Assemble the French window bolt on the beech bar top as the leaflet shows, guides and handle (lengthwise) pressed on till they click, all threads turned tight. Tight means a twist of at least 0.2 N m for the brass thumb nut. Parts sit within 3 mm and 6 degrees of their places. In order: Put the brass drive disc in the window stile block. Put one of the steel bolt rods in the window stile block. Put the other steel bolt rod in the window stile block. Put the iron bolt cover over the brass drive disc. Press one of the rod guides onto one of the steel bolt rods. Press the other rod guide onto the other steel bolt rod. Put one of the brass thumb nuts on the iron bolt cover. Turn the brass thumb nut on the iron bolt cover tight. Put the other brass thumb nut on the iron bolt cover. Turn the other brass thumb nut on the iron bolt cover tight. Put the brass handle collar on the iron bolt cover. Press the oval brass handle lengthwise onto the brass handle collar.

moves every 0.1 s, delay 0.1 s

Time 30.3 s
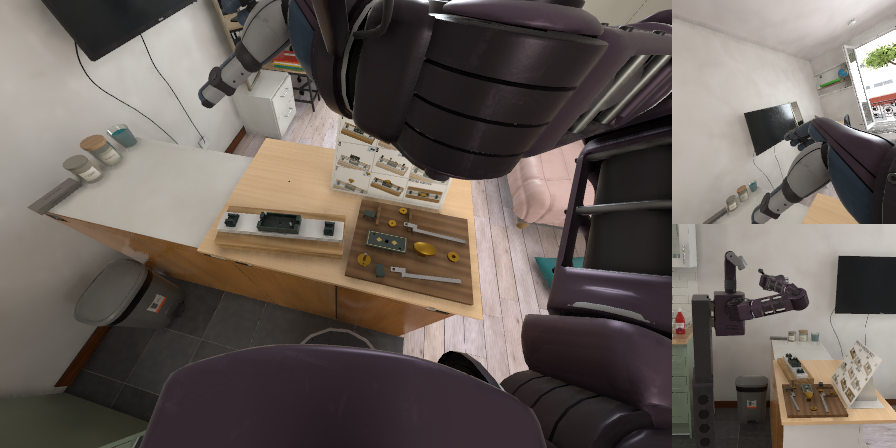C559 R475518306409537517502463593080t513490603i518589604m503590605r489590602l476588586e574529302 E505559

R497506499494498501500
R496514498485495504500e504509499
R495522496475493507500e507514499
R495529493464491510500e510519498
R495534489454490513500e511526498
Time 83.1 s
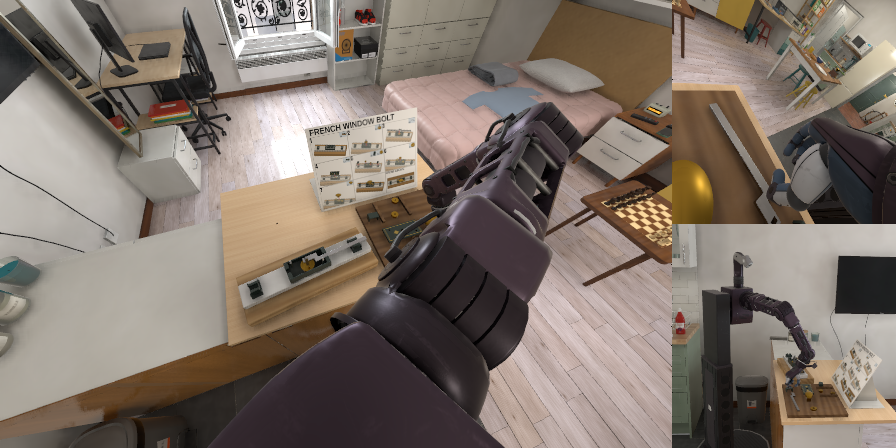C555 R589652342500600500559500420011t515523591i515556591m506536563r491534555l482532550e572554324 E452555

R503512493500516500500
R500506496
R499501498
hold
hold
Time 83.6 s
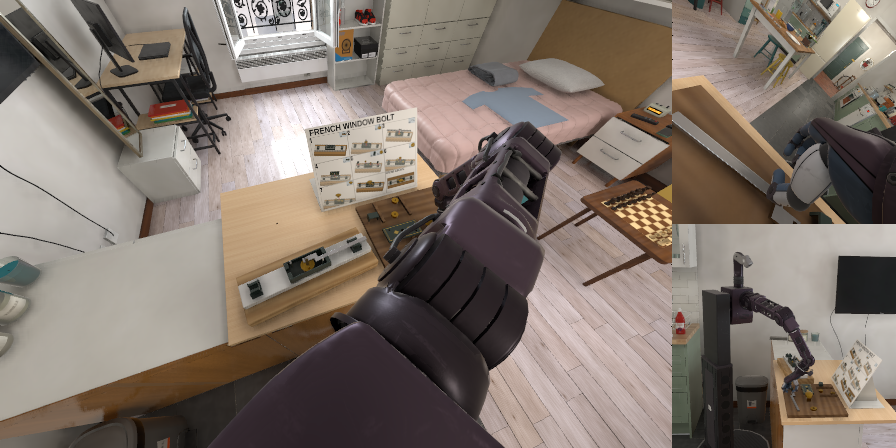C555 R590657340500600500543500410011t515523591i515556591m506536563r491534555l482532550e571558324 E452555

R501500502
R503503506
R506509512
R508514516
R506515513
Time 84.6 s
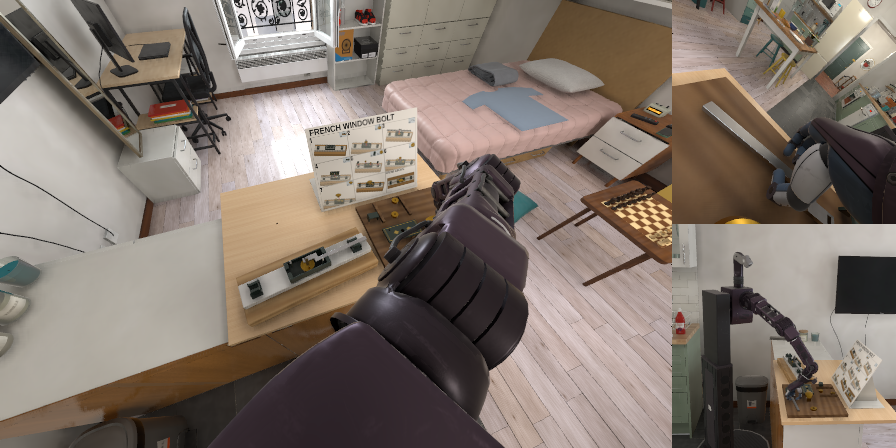C555 R594666346500600500543500410011t515523591i515556591m506536563r491534555l482532550e566574323 E452555

R499504499
hold
R499500499
hold
Rt500499500i500501501
Rt500505500i500496501
hold
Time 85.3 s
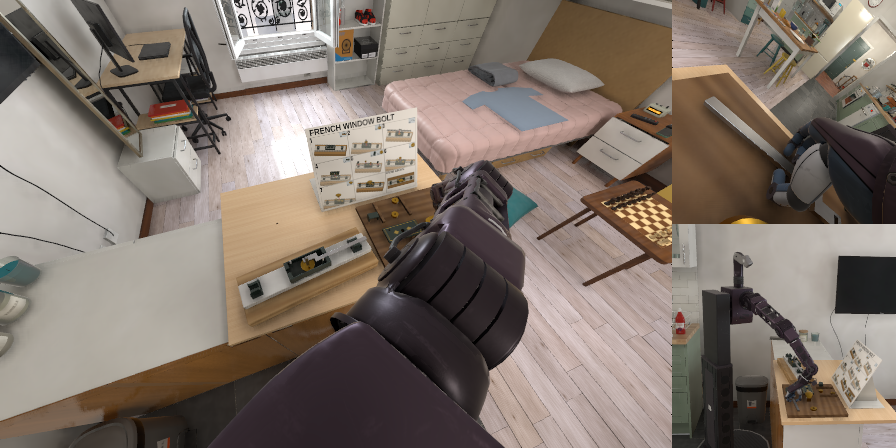C555 R594667346500600500543500410010t515523590i515555591m506536563r491534555l482532550e565576323 E452555

Ri500495500
Rt500501500i501495500
Rt500496500i501495500
Rt500496500i501496501
Rt500500499i500499499m500500499
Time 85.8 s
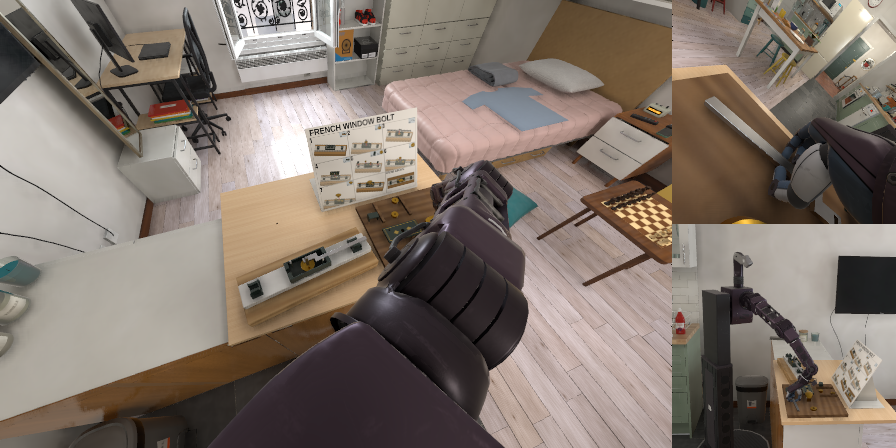C555 R594667346500600500543500410005t515524590i516548591m506536563r491534555l482532550e565576323 E452555

Rt500505498i500498498m500500498r500500498l500500498
Rt501508497i501496497m500500497
Rt501506498m500500497r500500497l501500498
Rt501506498i501494498m500500497l501500498
Rm500500497r500500498
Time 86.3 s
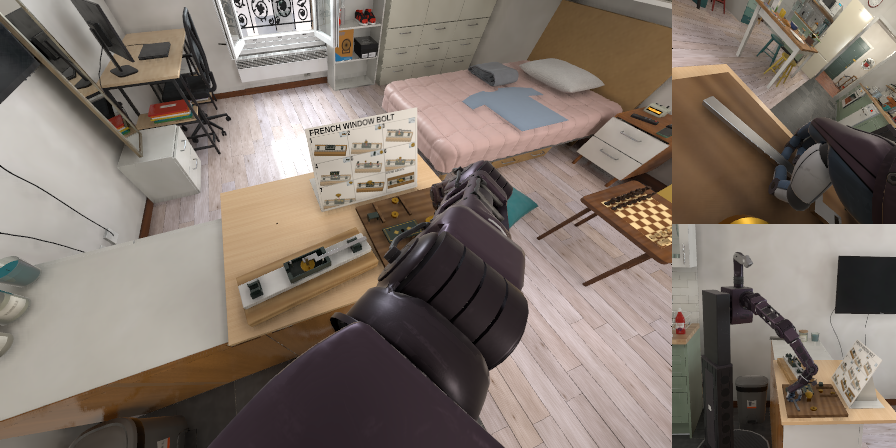C555 R594667346500600500543500410003t515527590i516548591m506537559r492534552l483533548e565576323 E452555

Rt500507498r500500498l500500498
Ri501494497m500500497r500500498l500500498
hold
R499499499m500500498r500500498l500501498
R499495499
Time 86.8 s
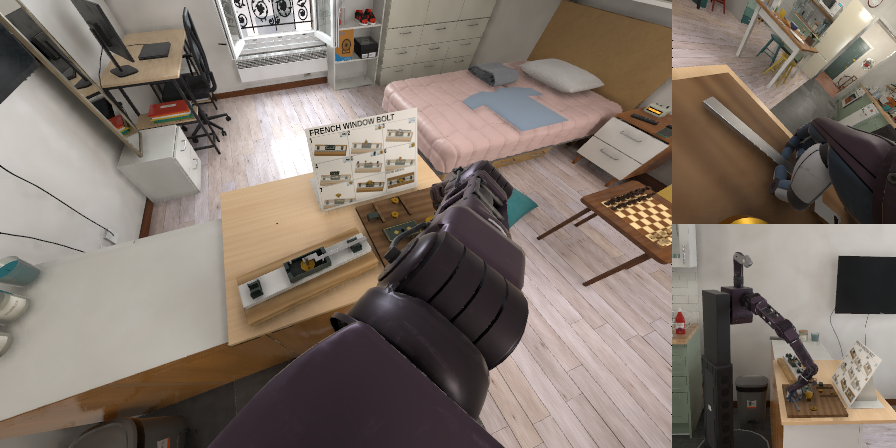C555 R594667346500600500543500410002t515527590i516548591m506537555r492533550l482533545e565576323 E452555

R499487499m500501498r500501498
R496467495
R491450490
R486447483
R482457479500500501500
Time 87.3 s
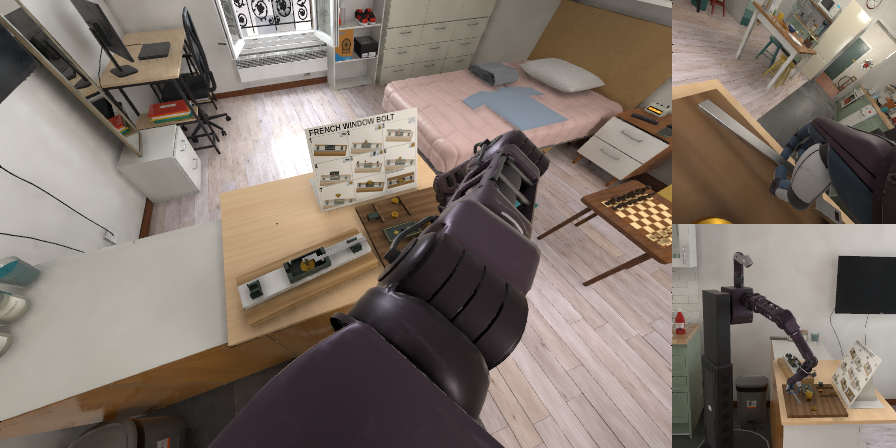C555 R591652343501600500543500410002t514528590i516548591m506538553r492534548l482534544e572555324 E452555

R483474482
R488486487
R492494492
R494497494e497495502
R495499496e495497504
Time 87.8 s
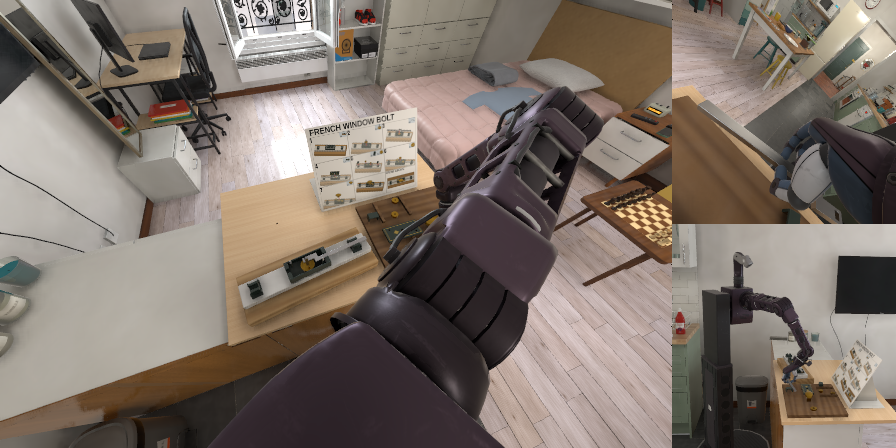C555 R586645337500600500543500410002t514528590i516548591m506538553r492534548l482534544e573544323 E452555

hold
R498499499
R499499499
hold
R499497499
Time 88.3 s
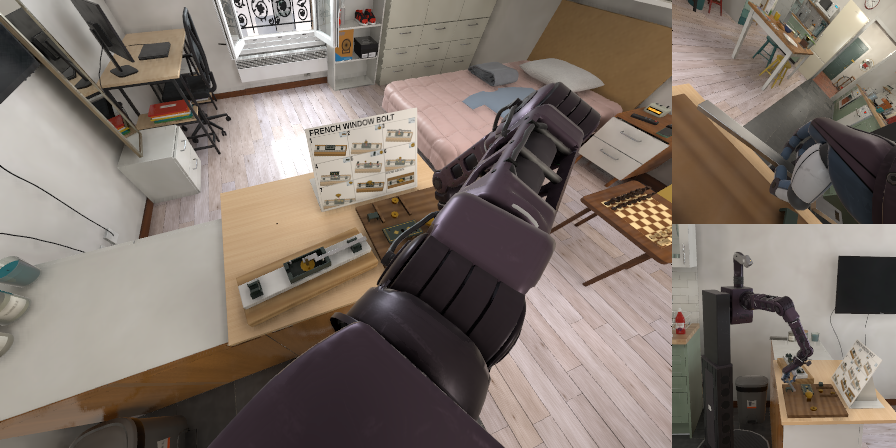C555 R586645336500600500543500410002t514528590i516548591m506538553r492534548l482534544e572544323 E452555

R499492499e500494500
R499484499e501488500
R499477499e500479500
R498472499e500475500
R499469499e500472500
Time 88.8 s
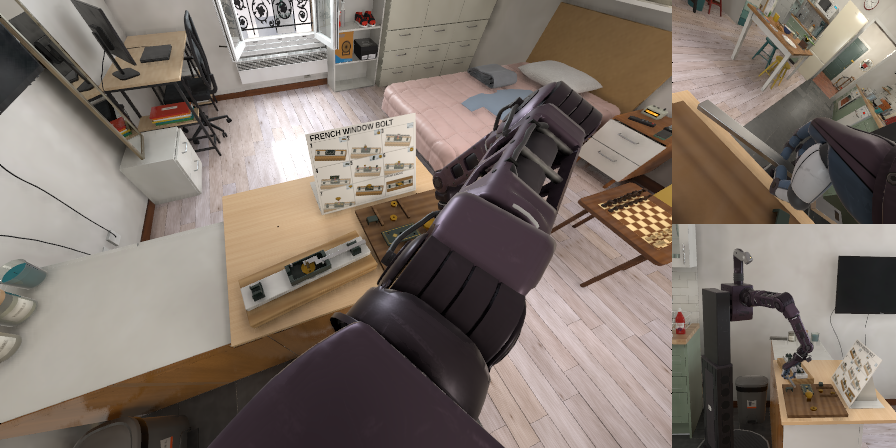C555 R586644336500600500543500410002t514528590i516548591m506538553r492534548l482534544e572543323 E452555

R499471500e500474500
R499473500t502506497i500493496r500501499l500501499e500476500
R499476500e500478500
R499474499e500477500
R499478499e500480500
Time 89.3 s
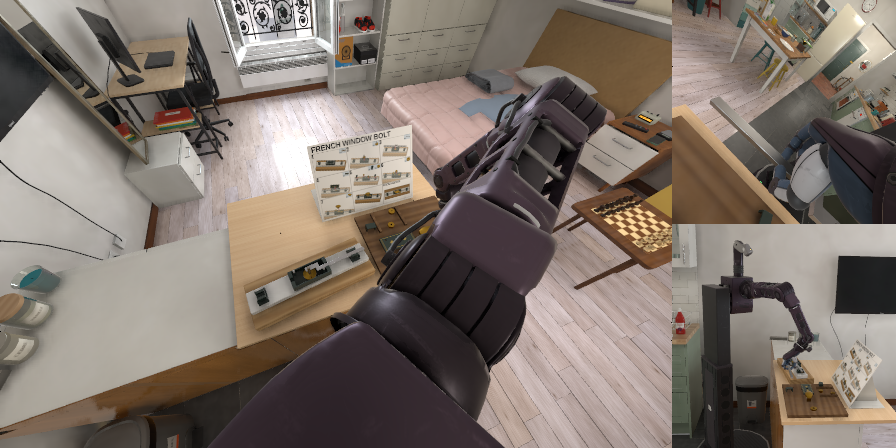C555 R586643336500600500543500410003t516527590i515548591m506538553r492535547l482535543e572542323 E452555

R499479499e500481500
R499478499e501480500
R499480500e501483500
R499487499e500489501
hold
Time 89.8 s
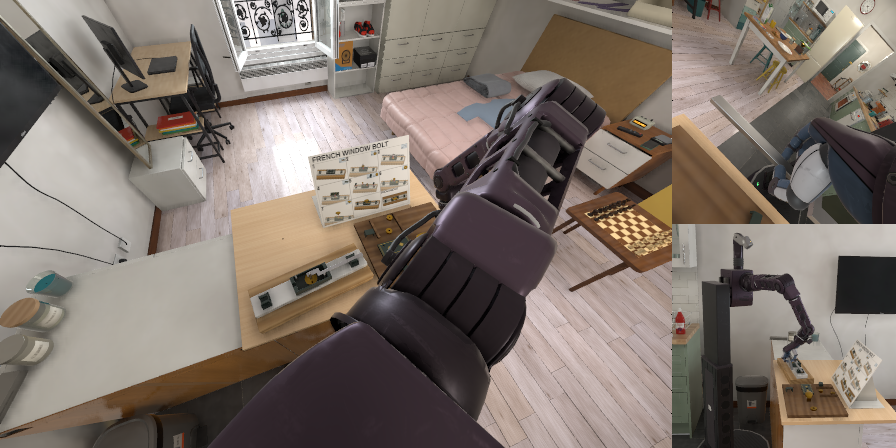C555 R586645336500600500543500410003t516527590i515548591m506538553r492535547l482535543e572544323 E452555

hold
hold
hold
hold
R498507500500499499500
R497519501500497499500
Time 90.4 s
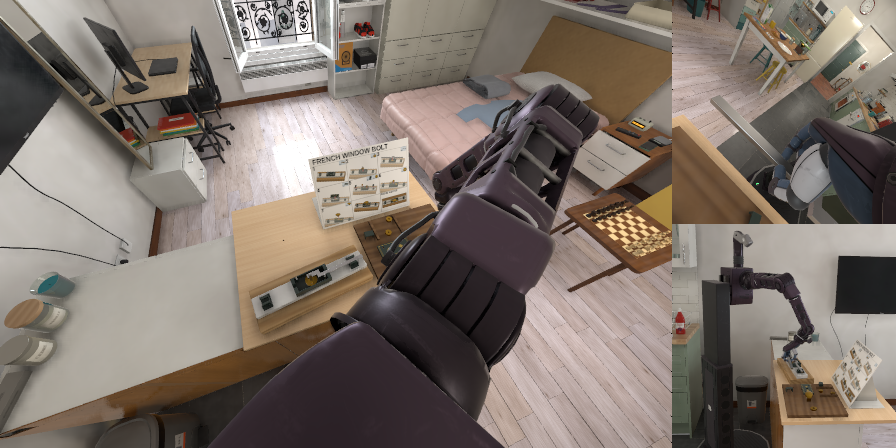C555 R586646336500600500543500410003t516527590i515548591m506538553r492535547l482535543e572545323 E452555

R495537503500491500500
R494550504500484500500
R487546507501474500500e498548495
R480530512501466499500e497534496
R475514516501461499500
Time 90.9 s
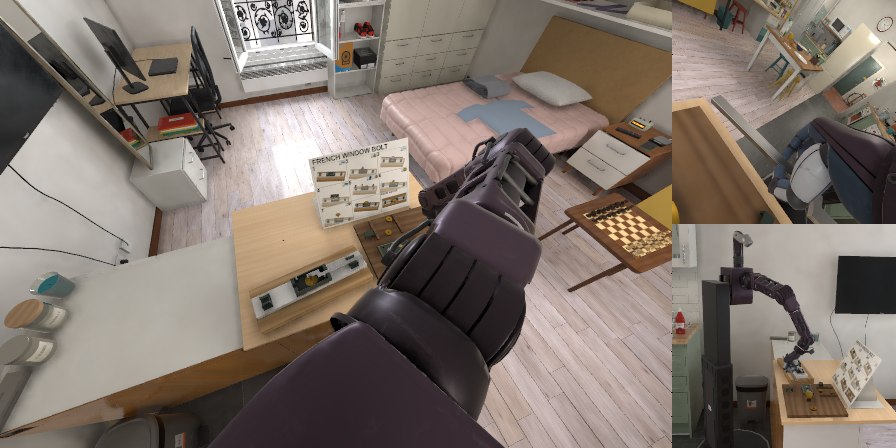C555 R582664338500600499565500424003t516527590i515548591m506538553r492535547l482535543e571564322 E452555

R469504519501459500500t499507497r499501500l500501500
R466500519501458500500
R464499519501458500500
R461499518500458500500
R459499517500459500500
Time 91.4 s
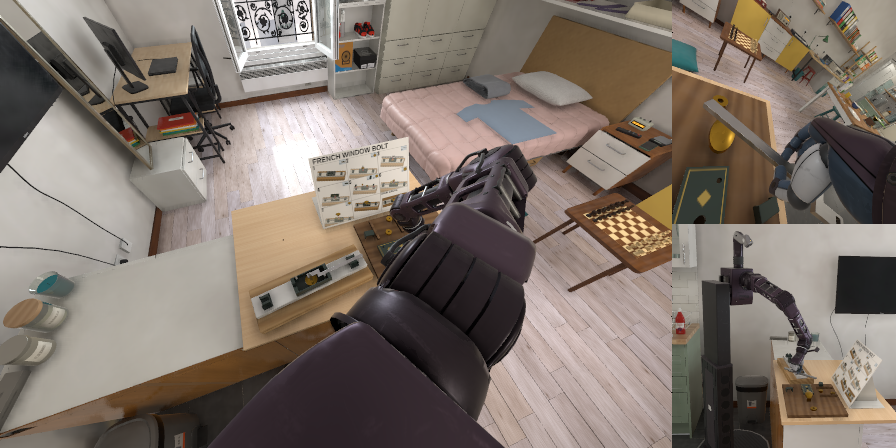C555 R568667348501600500598499482003t514527590i515548591m506538553r491536547l481536543e569568323 E452555

R456499516500459500500
R454499514501459500500
R452499512501459500500
R450499510500459501500
R449499507500459500500
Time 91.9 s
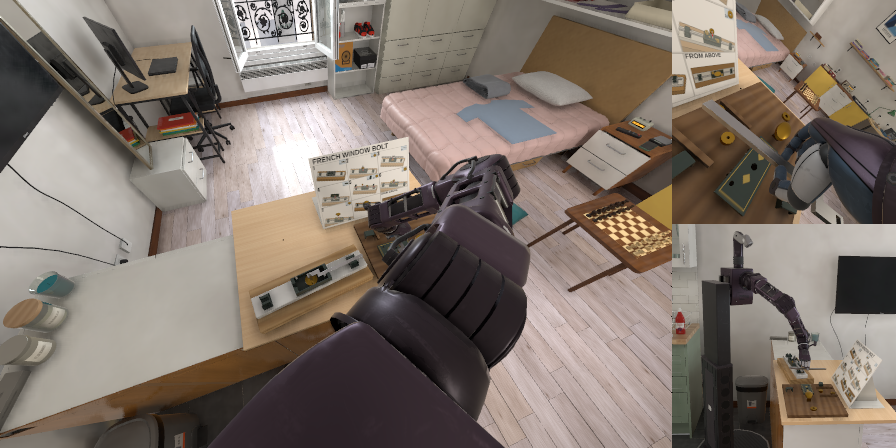C555 R546667355501600500587499549003t514527590i515548591m506538553r491536547l481536543e566574323 E452555

R449499505500460500500
R455499503500466500500
R467499500500475501500
R482499499500486501500
R492499498
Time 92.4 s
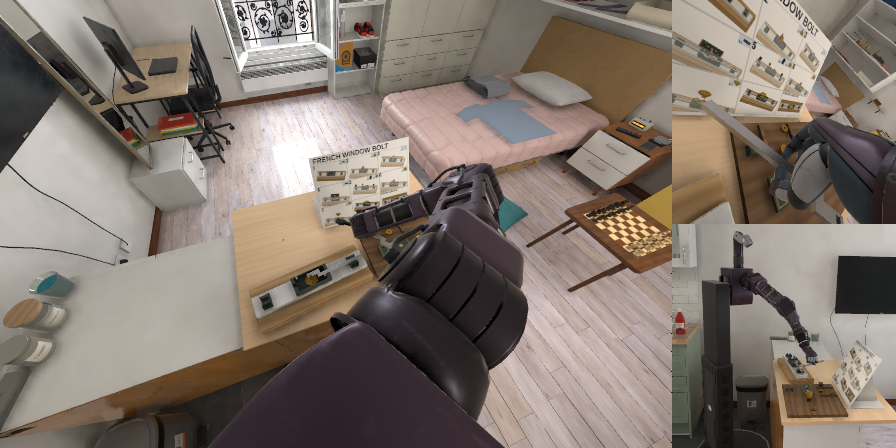C555 R526666357500600500548500588003t514527590i515548591m506538553r491536547l481536543e563577324 E452555

R498499499
hold
hold
B498499503
B489495513
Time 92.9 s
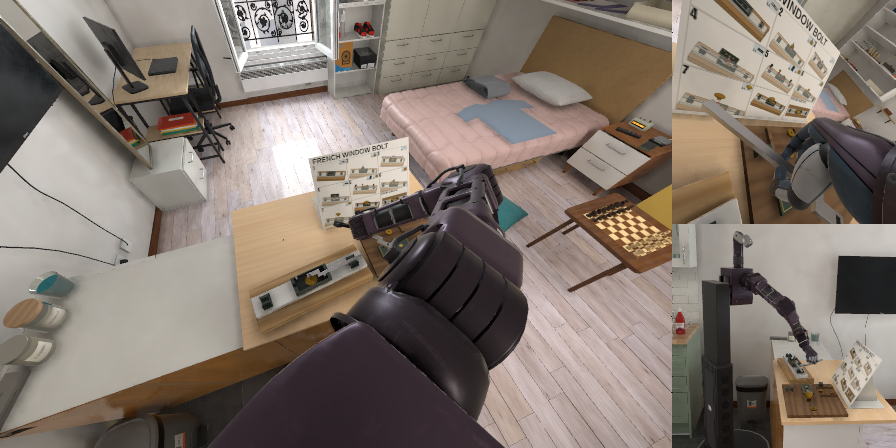C555 R525666357500600500546500589003t514527590i515548591m506538553r491536547l481536543e563577324 E452555

B476489530
B463483547
B454478559
B450475565
B448474567
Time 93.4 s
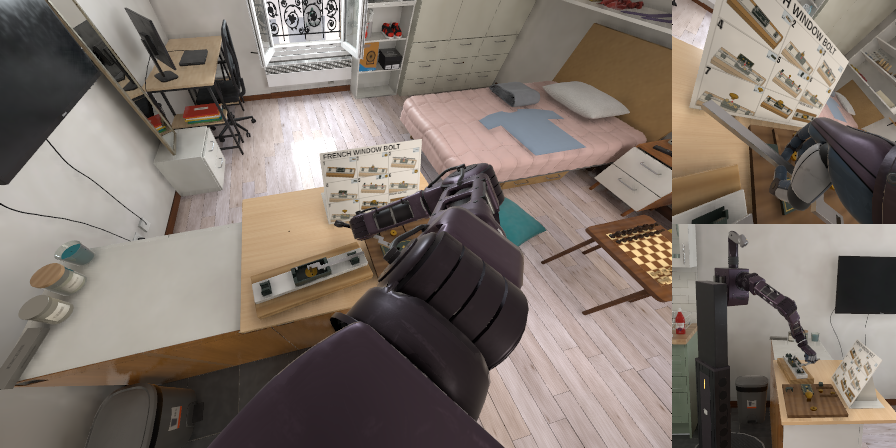C555 R526666357500600500546500589003t514527590i515548591m506538553r491536547l481536543e564577324 E452555

B452476562
B459480553
B470486538
B485493520
hold
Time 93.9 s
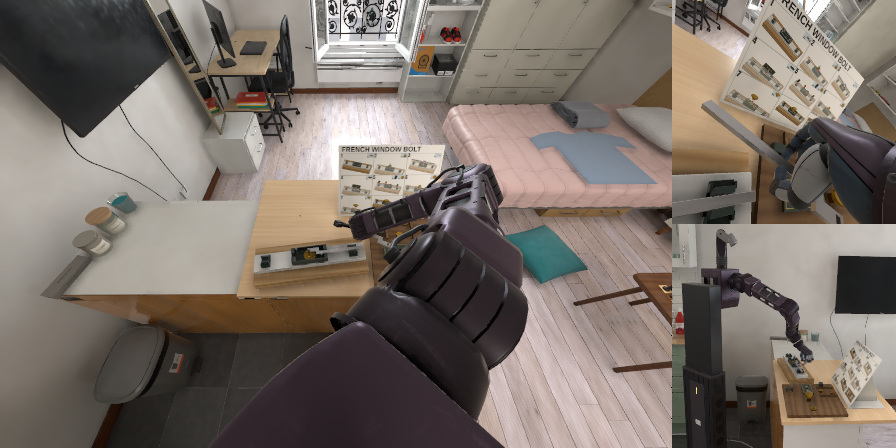C555 R524666358500600500546500589003t514527590i515548591m506538553r491536547l481536543e561578324 E452555

hold
hold
hold
hold
hold
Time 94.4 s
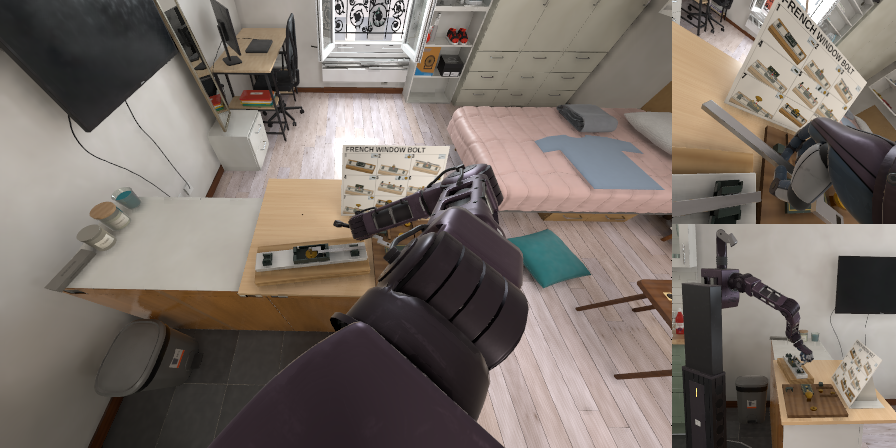C555 R526666357500600500546500589003t514527590i515548591m506538553r491536547l481536543e564577324 E452555

hold
hold
R496497492500498500500
R493494482500495500500
R481490469500491500500
